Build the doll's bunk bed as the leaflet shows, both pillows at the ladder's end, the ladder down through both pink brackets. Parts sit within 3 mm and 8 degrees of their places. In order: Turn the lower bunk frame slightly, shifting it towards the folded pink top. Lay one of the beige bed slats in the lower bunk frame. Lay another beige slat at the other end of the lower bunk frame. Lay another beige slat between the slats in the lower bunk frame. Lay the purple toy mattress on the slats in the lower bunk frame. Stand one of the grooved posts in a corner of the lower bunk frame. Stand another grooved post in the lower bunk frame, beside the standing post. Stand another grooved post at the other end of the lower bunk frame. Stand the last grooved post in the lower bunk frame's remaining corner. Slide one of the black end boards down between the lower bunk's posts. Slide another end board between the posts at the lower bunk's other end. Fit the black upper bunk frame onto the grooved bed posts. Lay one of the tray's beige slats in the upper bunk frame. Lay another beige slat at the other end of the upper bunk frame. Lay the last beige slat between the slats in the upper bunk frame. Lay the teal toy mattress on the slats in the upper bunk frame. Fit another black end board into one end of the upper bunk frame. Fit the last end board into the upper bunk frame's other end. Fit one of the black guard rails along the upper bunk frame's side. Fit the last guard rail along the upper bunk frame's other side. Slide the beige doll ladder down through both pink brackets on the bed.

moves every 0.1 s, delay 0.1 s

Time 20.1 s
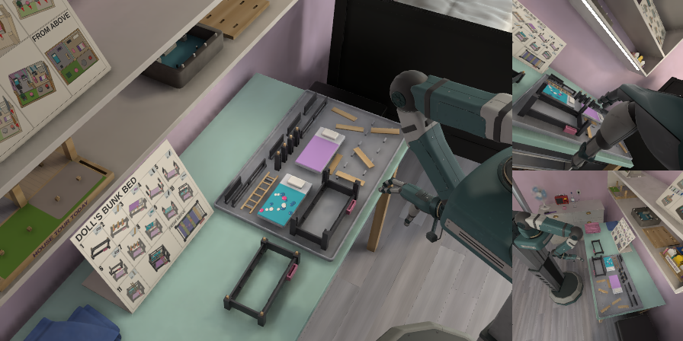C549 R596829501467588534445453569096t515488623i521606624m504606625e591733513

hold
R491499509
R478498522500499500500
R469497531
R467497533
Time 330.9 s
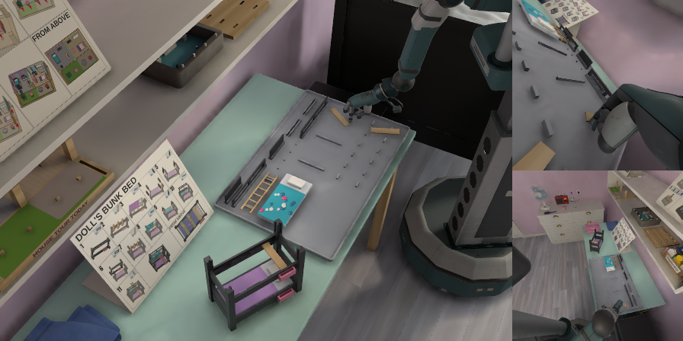C549 R584870636474597500403474501000t521544580i517548625m506543575e645741639

R501478501
hold
hold
hold
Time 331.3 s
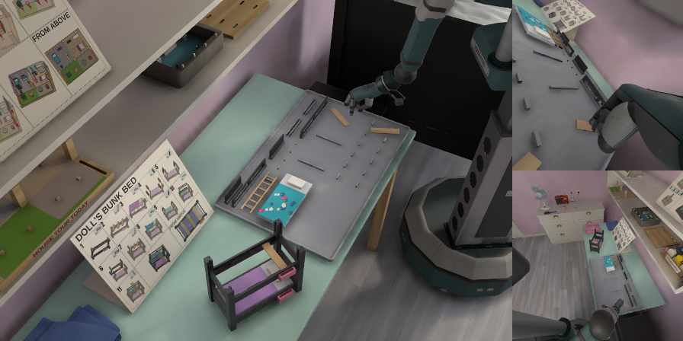C549 R584865636474597500403474501000t521544580i517548625m506543575e647735639

hold
Rt500500507i499509502
Rt498491529i498522504
Rt496467543i497542503
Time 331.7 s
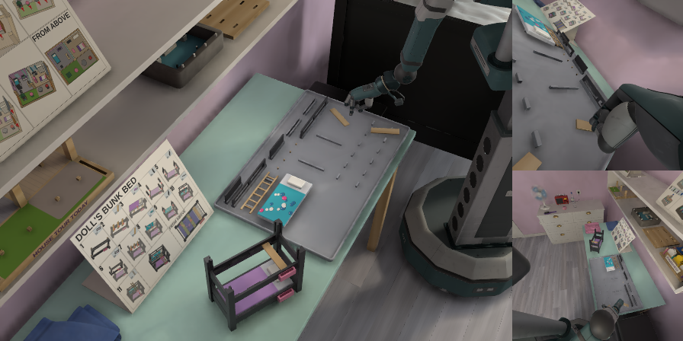C549 R584865636474597500403474501000t521544590i516554626m506543575e647735639

Rt495449535i499551498
Rt496455516
Rt498471500
Ri500508498
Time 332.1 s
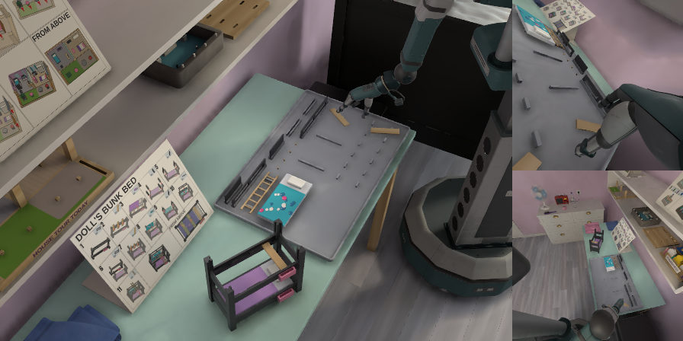C549 R585865636474597500403474501064t515494624i515603625m506543575e647735639

Rt500494499
hold
hold
R491501506502499494500t500502501i500496501
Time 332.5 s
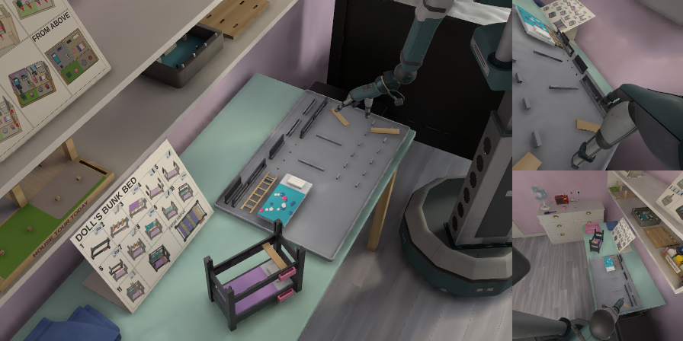C549 R585865636474597500403474501072t515488623i515606624m506543575e647735639

R482503512505498487500t500514502i500482499
R478504515506497485500t500513501i500483497
R479506515505497486500t500512500i500486492
R485514512503498489500t500507496i501487484
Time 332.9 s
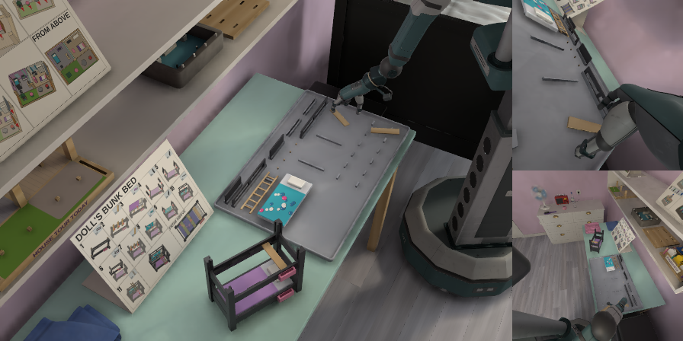C549 R577867642493600507400494496049t516501625i515587621m506543575e647736642

R491520508502498493500t500509490i501488487
R497515503t500512483i501490491
R500505501i500498498
Rt500508493i500499499
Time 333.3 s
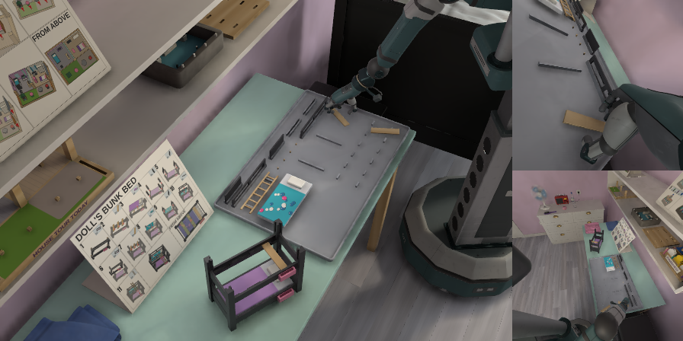C549 R575873644500600508400500494029t516515610i516574607m506543575e645742643

Rt499500502i500496499m500500499
Rt500502499i500499500
Rt500502497
Rt501501497
Rt501502498
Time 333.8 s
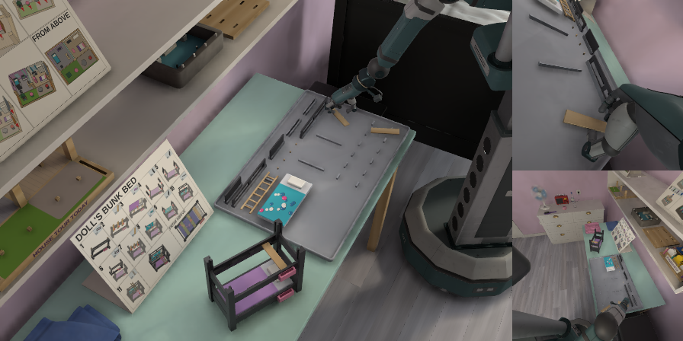C549 R575873644500600508400500494025t516518607i517573607m506543574e645742643

R500501500i500498500
R499507500i500499500
R499512499t500502500i500498500
R500513499t500501500i500501500
R500510500
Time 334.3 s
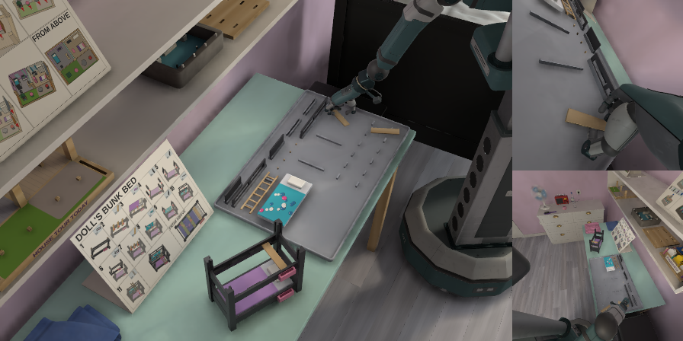C549 R575876644500600508400500494022t517520606i517572607m506543574e645746643

R501506500
hold
hold
Rt500505500i500495500
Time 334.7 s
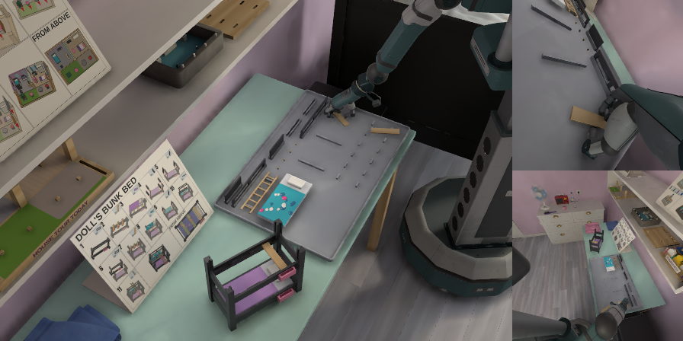C549 R575878644499600508400500494022t517521606i517573607m506543574e644747643

hold
hold
Rt501502500i501495500
hold
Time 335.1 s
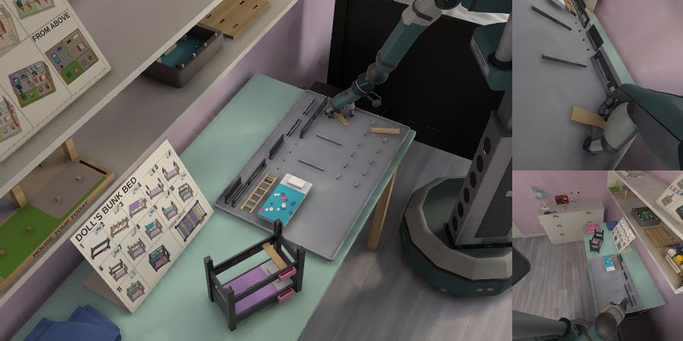C549 R575878644499600508400500494015t517526606i517567607m506543574e644747643

Rt501502500i501496500
Rt500503500i500496500
Rt499500500i500498500
Rt500500499
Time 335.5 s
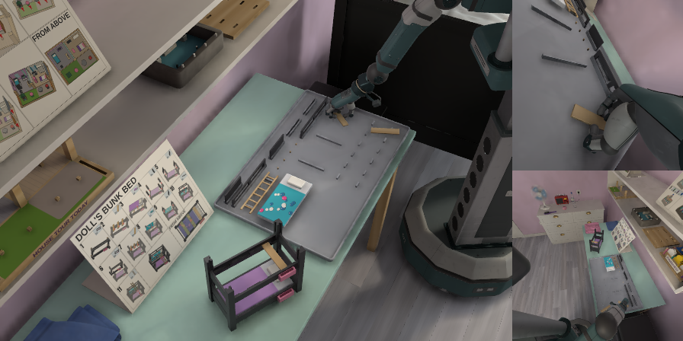C549 R575878644499600508400500494011t517527607i518564608m506543574e644747643

Rt500502499i500497499m500500498
R500498501t501506498i501494498m500500497
R500492500m500500497
R500484500t500505499i501495498m500500497
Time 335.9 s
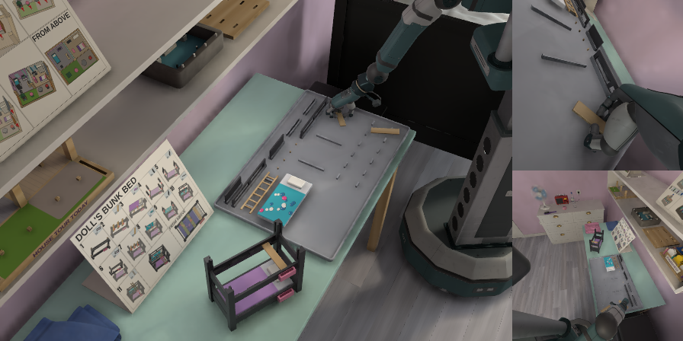C549 R575877644499600508400500494009t518529606i518562607m506543571e645746643

R500474500i501494498m500500497
R501465500t500505498m500500497
R501458500m500500497
R500455500m500500497
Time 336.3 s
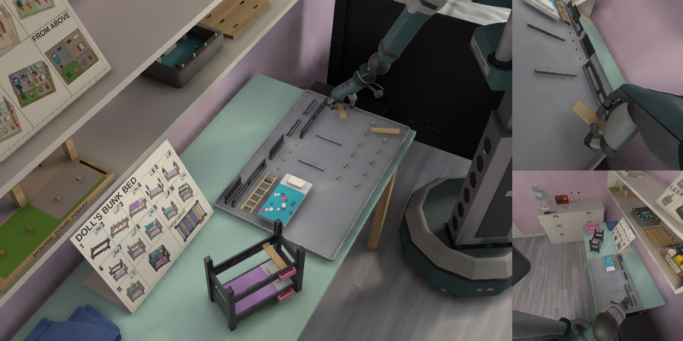C549 R575863644499600508400500494008t518530607i518562608m506543567e647734643

R500454500
R500453500m500500497
R500453500
R500453500
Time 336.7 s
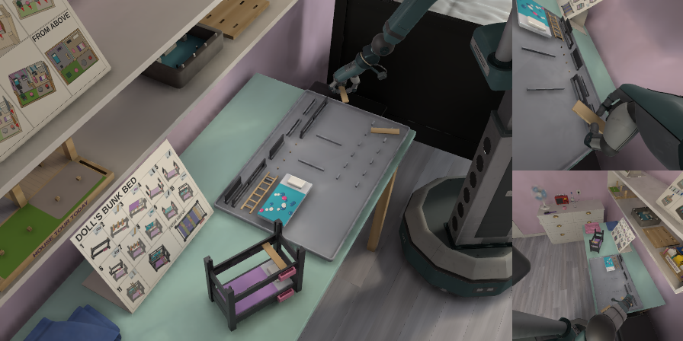C549 R575843644499600508400499494008t518530607i518562608m506543564e654718642

R500453500m500501499
R500453501
R500453501
R501458500
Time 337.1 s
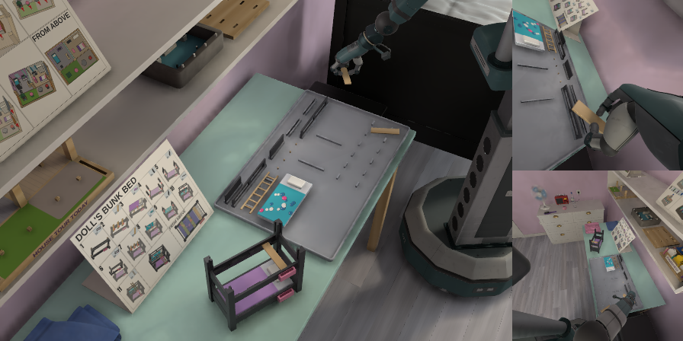C549 R575822644499600508400500494008t518530607i518562608m506544563e663704642

R501475500
R500492500
hold
hold
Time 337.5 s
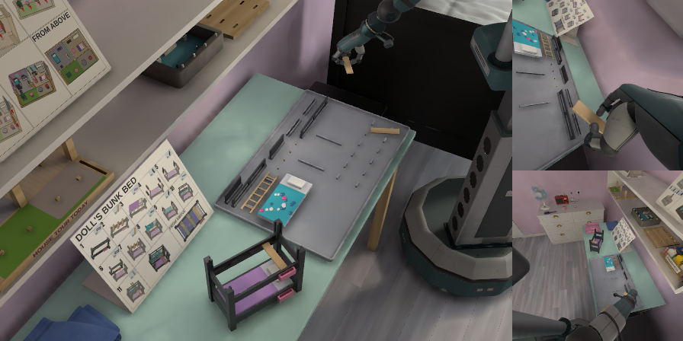C549 R575816644499600508400500494008t518530607i518562608m506544563e666701642

hold
B497500499
B493500497
B488500495
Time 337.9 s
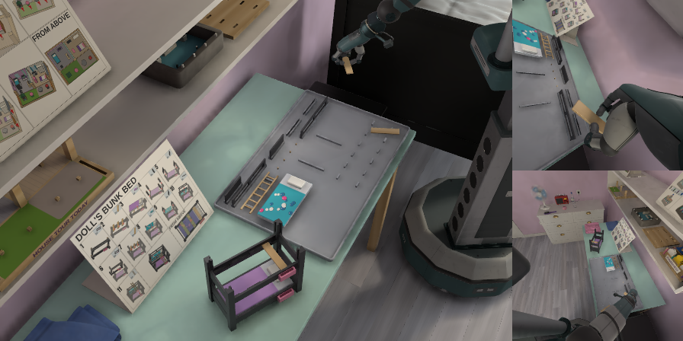C549 R575816643500600508400500494008t518530607i518562608m506544563e666701641

B483500492
B478500490
B474500488
B469500486
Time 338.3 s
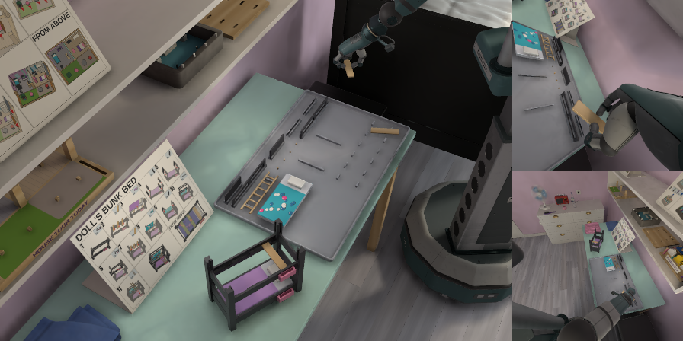C549 R576816638500600508400500497008t518530607i518562608m506544563e667701633

B465501484
B460501483
B456501483
B452501481
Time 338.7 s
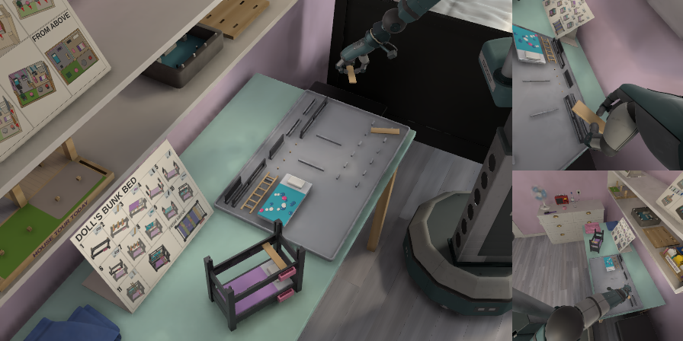C549 R577816629500600508400500502008t518530607i518562608m506544563e668701619

B449501479
B446501478
B442501476
B439502474
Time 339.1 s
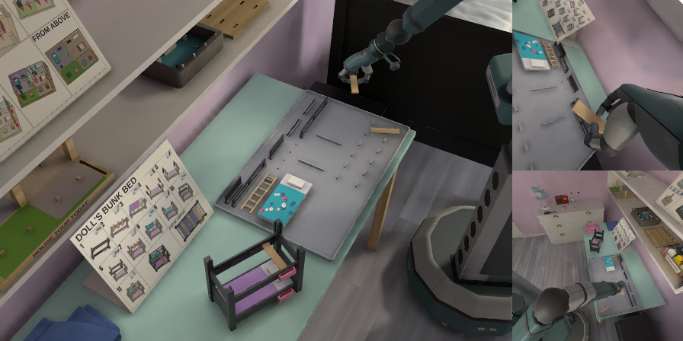C549 R578816616501600508400500509008t518530607i518562608m506544563e668701600

R500500500 B436502473
Rt498504497i501493496m500501500 B434502474
R500500500500500500500 B432502473
B430502471
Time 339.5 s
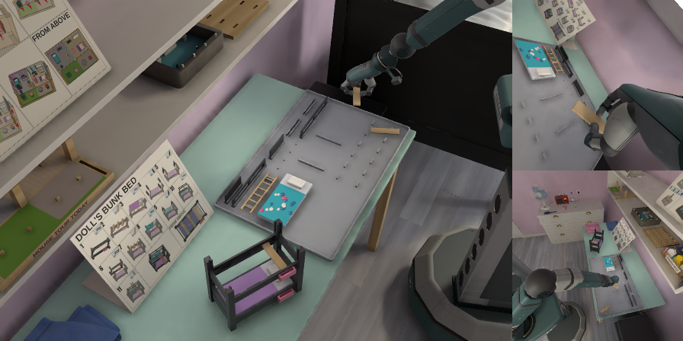C549 R578816600501600508401500517009t517530607i518563608m506545563e667701577

B428502471
B426502470
B425502470
B425502469
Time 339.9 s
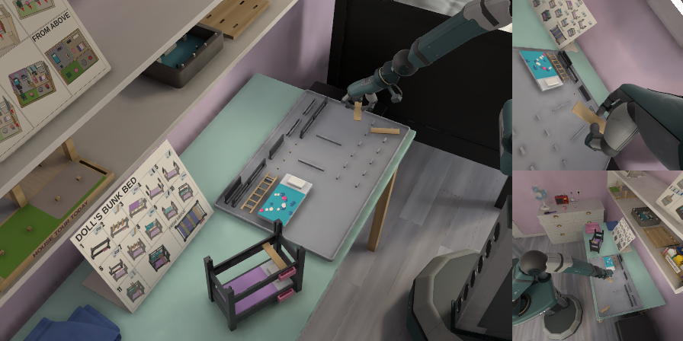C549 R577816582502600508403500526009t517530607i518563608m506545563e663701551

B425502469
B425502469
B425502469
B426502469
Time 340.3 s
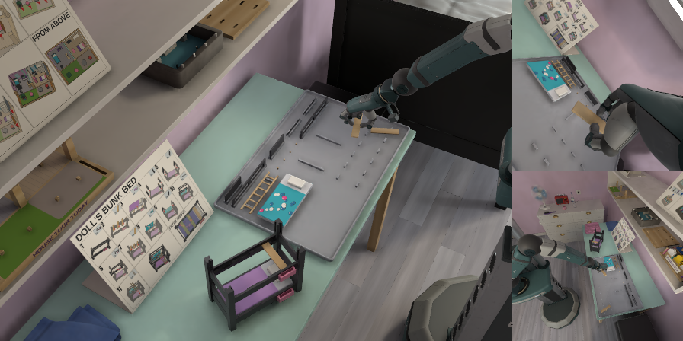C549 R574816564503600508406500535009t517530607i518563608m506545563e656701525

B427502469
B428502470
B429502471
B431502472
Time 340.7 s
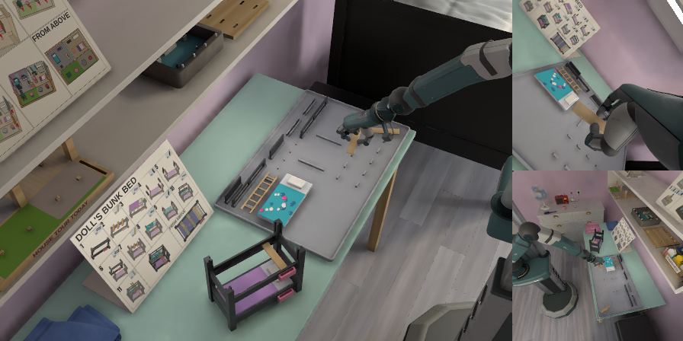C549 R569816547504600508410500544009t517530607i518563608m506545563e648701501

B433502472
B435502473
B438502475
B441502477
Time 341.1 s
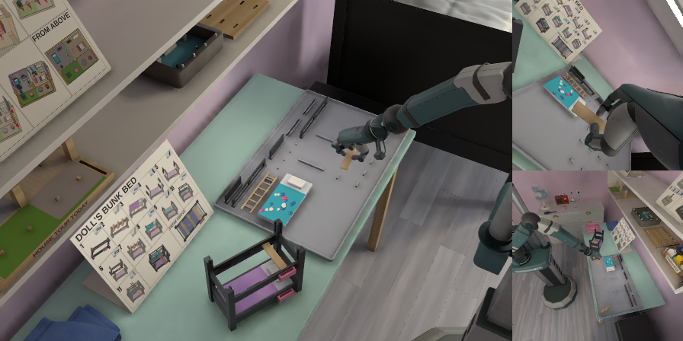C549 R564816532504600507414500551009t517530607i518563608m506545563e638701479

B444502478
B448501480
B452501482
B455501482
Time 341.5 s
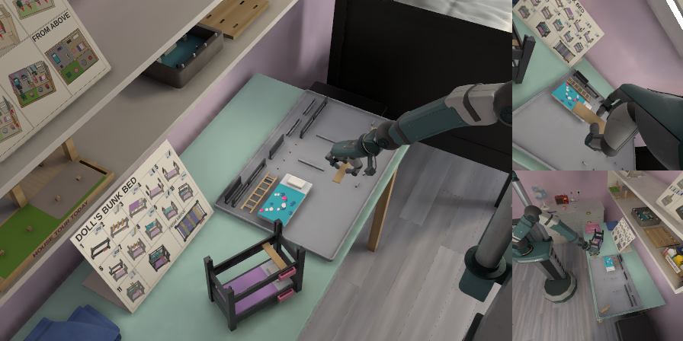C549 R558816520505600507417500556009t517530607i518563608m506545563e629701463

B459501483
B464501485
R500499500 B468501487
B472501489
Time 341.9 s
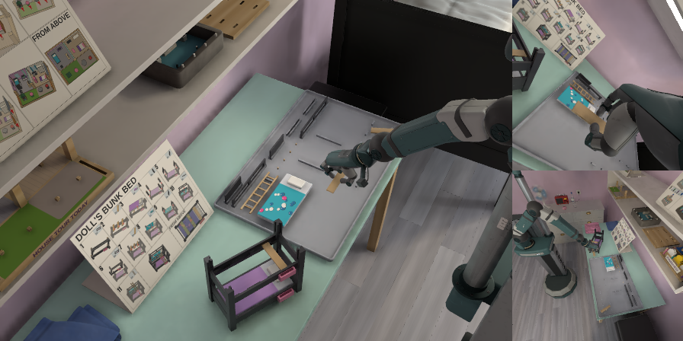C549 R554816513505600507420500560009t517530607i518563608m506545563e622701451

R500500500 B477501492
B482501494
B486501495
B491501496
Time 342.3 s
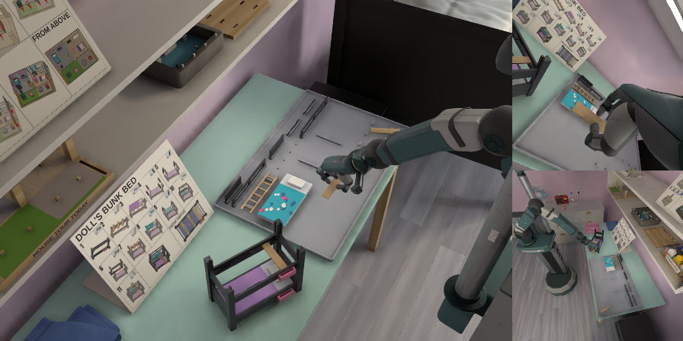C549 R551816508505600507422500562009t517530607i518563608m506545563e618701446

hold
B502501501
B507501508
B513501516
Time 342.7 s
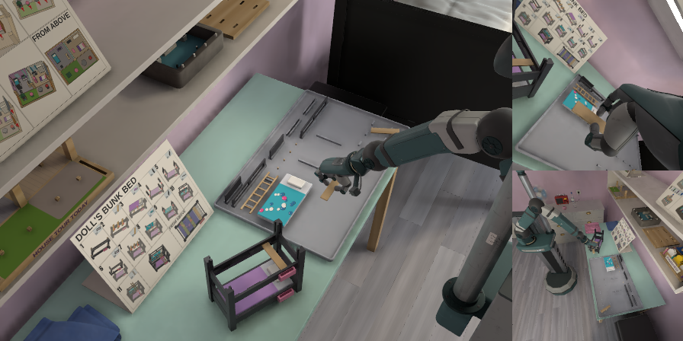C549 R550816507505600507421500561009t517530607i518563608m506545563e617701445

B520501523
R500500500 B526501530
B531501536
B535501544
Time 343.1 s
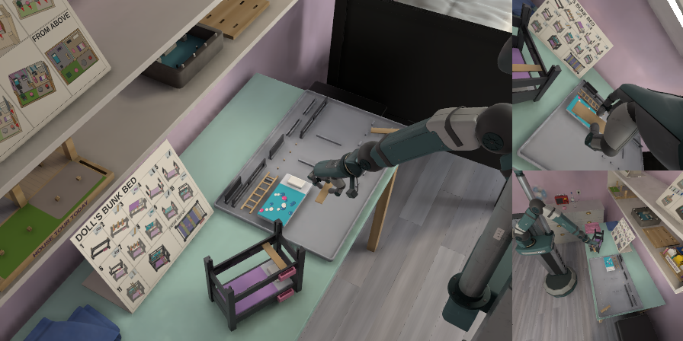C549 R544816504504600507415500553009t517530607i518563608m506545563e618701450

R500500499 B540502552
B545502560
R500500500 B549503565
B551503570
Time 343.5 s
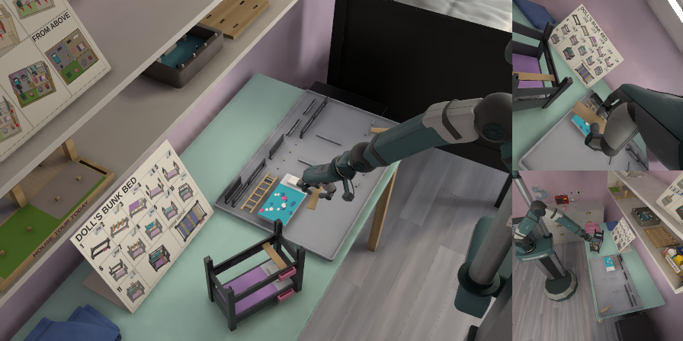C549 R536816499503600508407500536009t517530607i518563608m506545563e618701459

R499500499 B554504574
B557504578
B558504580
B559505581
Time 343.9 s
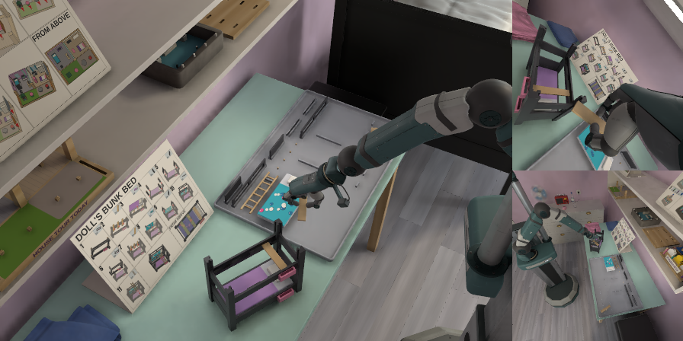C549 R527816489501600508401500513009t517530607i518563608m506545563e616701469

B560505582
B559505580
B558504579
B556504576
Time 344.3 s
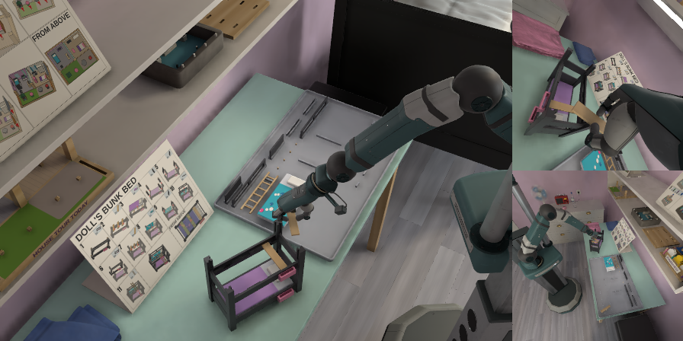C549 R520816476499600508401500488009t517530607i518563608m506545563e611701480

B554504575
B551504571
B548504565
B545503559
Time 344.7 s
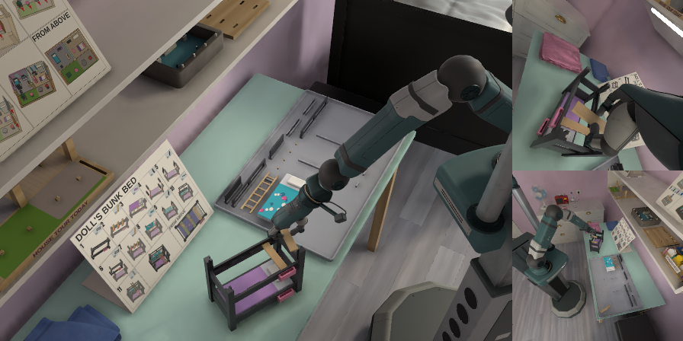C549 R516816463497600508406500466009t517530607i518563608m506545563e605701487

B540503552
R500500500 B535502546
B530502538
R500499500 B525501530
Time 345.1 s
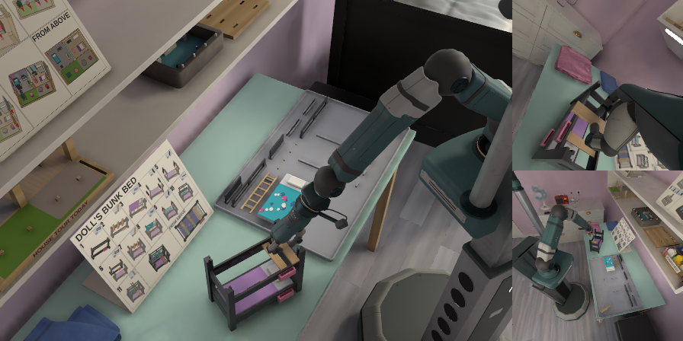C549 R515816455496600507412500452009t517530607i518563608m506545563e599701492

B519501522
B513501515
R501500500 B507501509
hold
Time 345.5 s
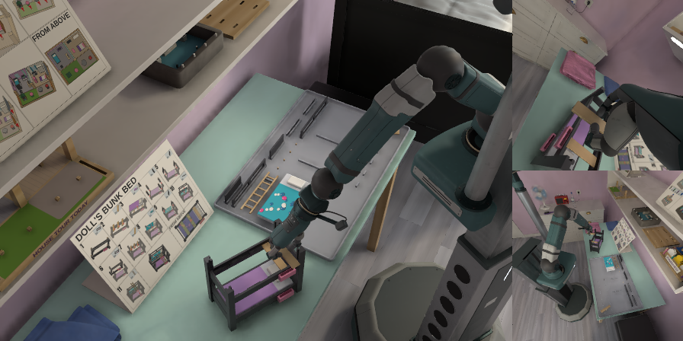C549 R515816453496600507415500448009t517530607i518563608m506545563e597701494

hold
hold
hold
hold
